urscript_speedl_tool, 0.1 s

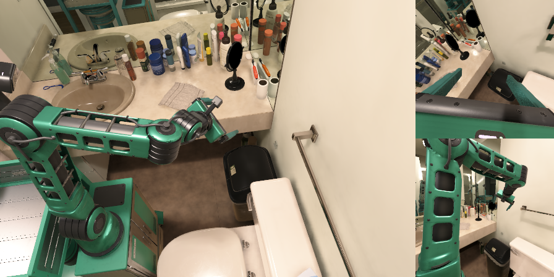R -6 695 591, 36 67 65, 54 42 -73, 128. Camera 1835, -7 81 58, 100 9 0

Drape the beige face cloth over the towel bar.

speedl(in_tool([-0.056, -0.109, 0.210, 0.00, 0.00, 0.00]), a=5)
rq_move(0)
